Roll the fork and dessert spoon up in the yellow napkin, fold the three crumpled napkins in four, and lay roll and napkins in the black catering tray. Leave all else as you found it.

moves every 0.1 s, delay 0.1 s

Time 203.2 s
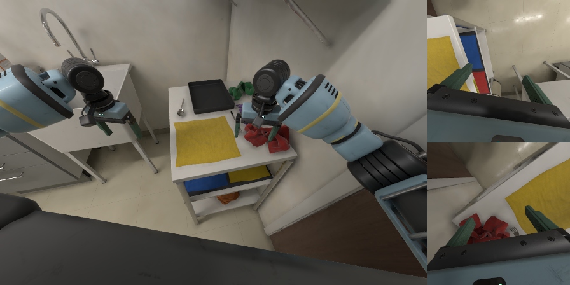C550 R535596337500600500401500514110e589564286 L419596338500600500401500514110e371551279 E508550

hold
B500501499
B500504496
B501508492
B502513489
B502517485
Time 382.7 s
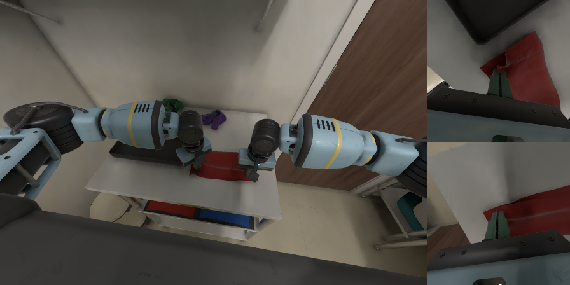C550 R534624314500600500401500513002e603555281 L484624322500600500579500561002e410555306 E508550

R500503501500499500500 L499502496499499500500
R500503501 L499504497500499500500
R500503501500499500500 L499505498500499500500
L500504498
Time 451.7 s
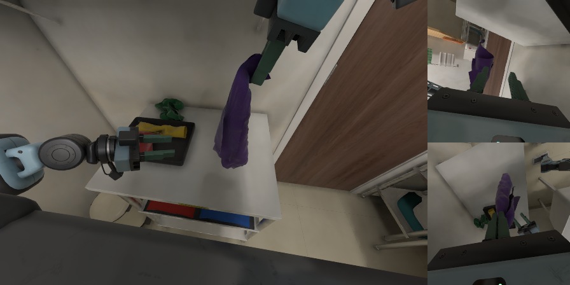C550 R519530312483596521477517404002e597495268 L471579313590531531467500594044e358550255 E508550

R500500500500504499500e498513511 L502498500500499500500
R499501500500507500500e498505505 L503497501
R499501500500509500500 L505495501500499500500
R500500500500510500500 L506495501500499500497
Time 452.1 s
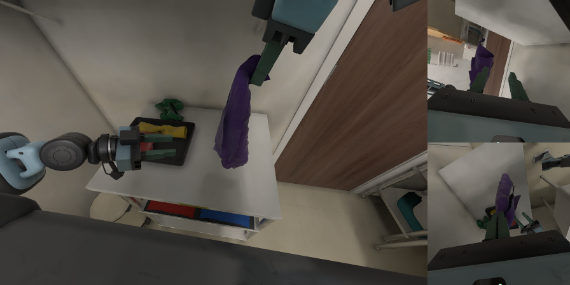C550 R519531312485596522470517406002e597501273 L472578313589531532466500594044e358551255 E508550

R500500500500510500500 L506495500
R500500500500511500500 L505494501500499500500
R500500500500511500500 L505494501
R500500500500511500500 L506495500500499500500
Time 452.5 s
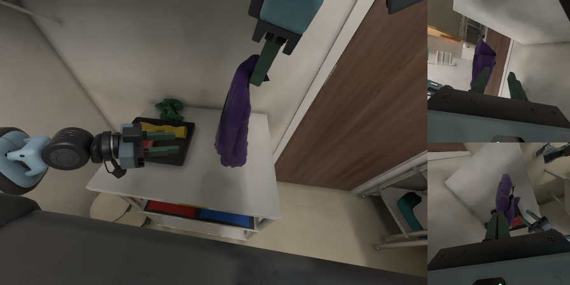C550 R519531312488596524455517412002e596500273 L475576313589531533465500594041e359551258 E508550

R500500500499511500500 L506495500
R500499500500511500500 L506494501500499500497
R500499500500511500500 L505494501
R500500500500511500500 L505495501500499500496
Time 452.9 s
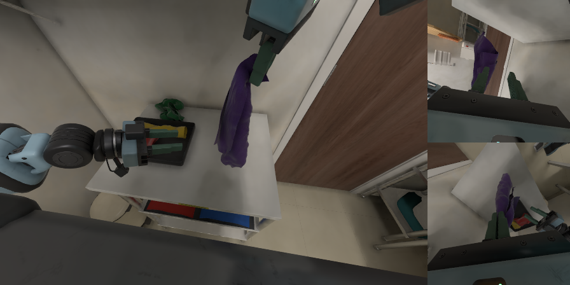C550 R519531312493596526441517421002e594498272 L477574314588531535464500593041e360552260 E508550

R500501500500511500500 L506495501
R500500500500511500500e496494497 L506495500500499500500
R500499500500511500500 L506495500500499500500e502500506
R500499500500511500500 L506495500500499499497
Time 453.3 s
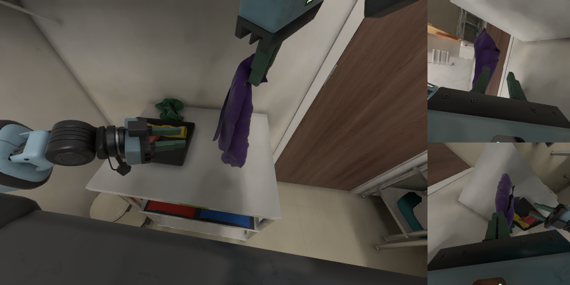C550 R519531312497596527429517432002e592495271 L480571314588531536462500593037e361553262 E508550

R500500500500511500500 L505494501500499500500
R500501500500511500500 L505495501500499500500
R500500500500511500500 L506495501500499500500
R500500500500510500500 L506495501500499500497
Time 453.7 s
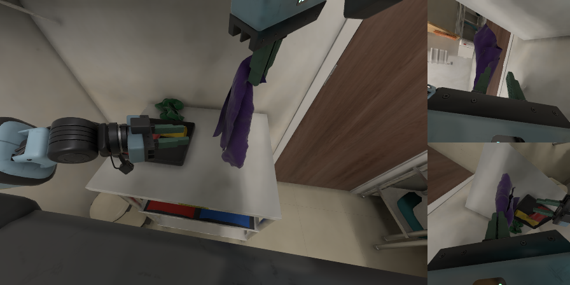C550 R519531312502596527418517445002e590493271 L482569314588531537461500592035e362554265 E508550

R500500500500510500500 L505494501500499500500
R500500500500511500500 L505495500500499500500
R500500500500511500500e495500502 L506495500500499500500
R500500500500511500500 L506495501500499500500
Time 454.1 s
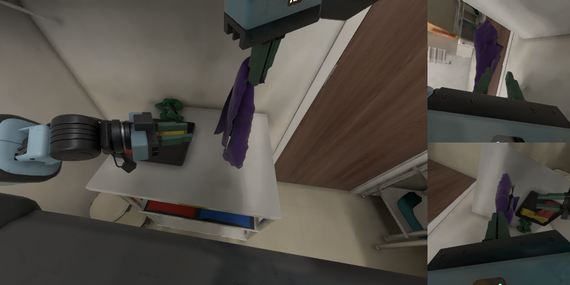C550 R519531312506596526411517459002e588492271 L484567314587531539459500591032e364555268 E508550

R500500500500511500500e495501503 L506494501500499500500
R500499499500511500500 L505494500500499500497
R500500500500510500500 L505495500500499500500
R500500500500508500500 L505496500
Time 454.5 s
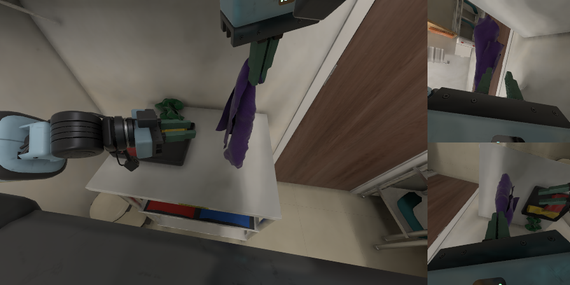C550 R519531312510596525405517474002e585492272 L487564315586531540458500591029e366556271 E508550

R500500500500506500500
R500500500500504500500 L502499501
L501499500
R500500500500501500500
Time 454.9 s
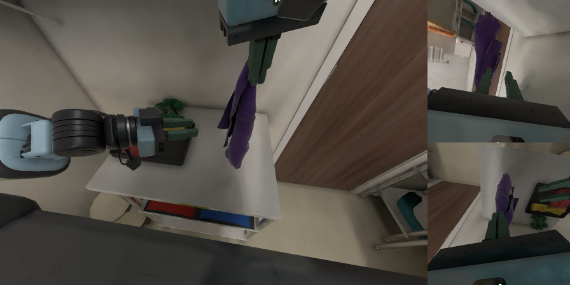C550 R519531312512596524403517481002e584491272 L488563315586531540458500591029e367557273 E508550

L500500500
hold
hold
hold
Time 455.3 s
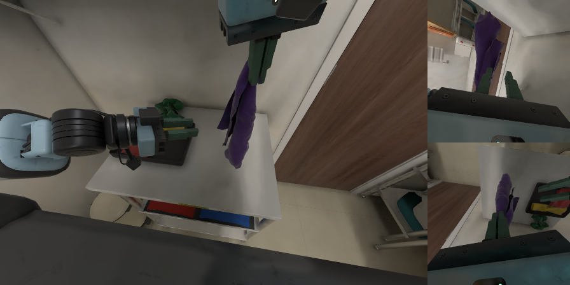C550 R519531312512596524403517482002e584491272 L488563315586531540458500591029e367557273 E508550

hold
hold
L503501501
L506501503500500500497
L509502506500501500500
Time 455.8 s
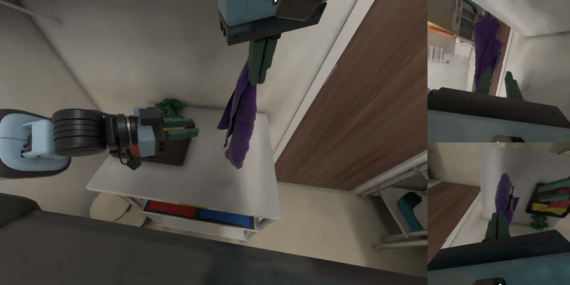C550 R519531312512596524403517482002e584491272 L488563315586531540458500591029e368557273 E508550

L512504507500502500500
L515505508500503500500
L517505508500503500500
L517505508500502500500
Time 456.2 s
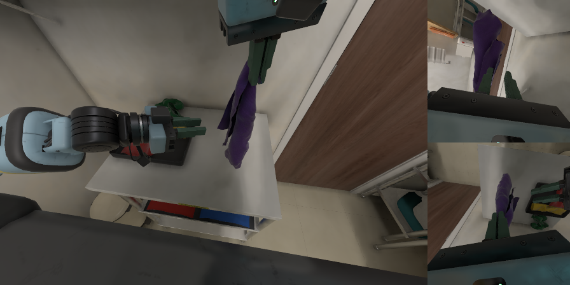C550 R519531312512596524403517482002e584491272 L494565318587531538460500592026e372560279 E508550

L517506508500502500497
L518506508500502500497
L518505507
L516505506
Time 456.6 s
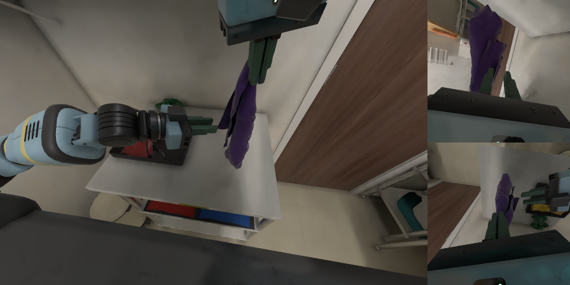C550 R519531312512596524403517482002e584491272 L502567322589531535464500593023e379564285 E508550

L513505505e512506509
L510504504e509503507
L507503503e507503504
L504501501e504502502
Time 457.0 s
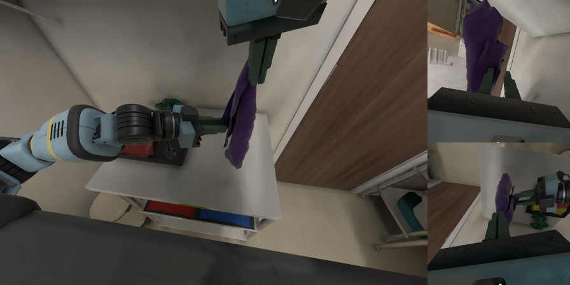C550 R519531312512596524403517482002e584491272 L508569324589531534464500593023e385566290 E508550

Le501501501
hold
hold
hold
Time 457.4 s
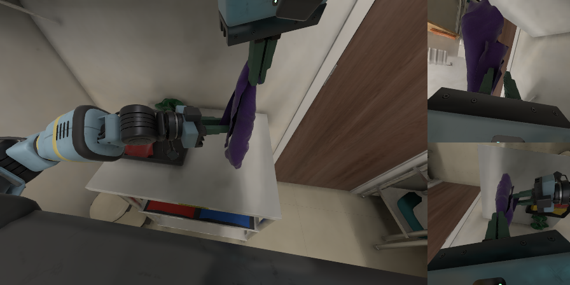C550 R519531312512596524403517482002e584491272 L509570324589531534464500593023e386567290 E508550

hold
L500500500500500500493
hold
hold
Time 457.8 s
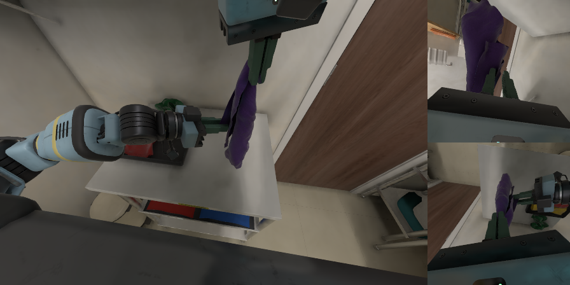C550 R519531312512596524403517482002e584491272 L509570324589531535464500593016e386567290 E508550

hold
L500500500500500500493
hold
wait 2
L500500500500500500495
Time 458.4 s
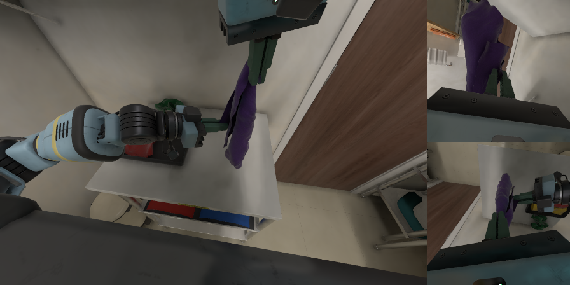C550 R519531312512596524403517482002e584491272 L509570324589531535464500593008e386567290 E508550

hold
hold
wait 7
R501501499500498500500 L498499500500500501500
R502501499499496499500 L495498500500501503500
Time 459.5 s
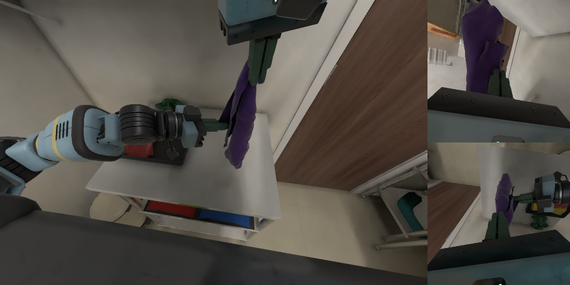C550 R519531312512596524403517482002e584491272 L508570324589531535464500593002e386567290 E508550

R503502500498494499500 L493498500499503505500
R504504500498492498500 L491497500498504506500
R505506499498490497500 L489496500498505508500
R505506499498489497500 L487495500498505509500
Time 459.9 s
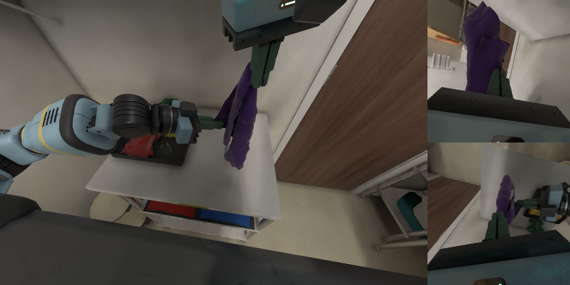C550 R520532311512597523406519471002e585493272 L505568324587539530468499595002e384561290 E508550

R505506499498488497500 L487495499498505510500
R505507499498488497500 L488495498497505510500
R505507499497488497500 L489496498497506509500e499483501
R505507499497488497500 L490496498498506509500
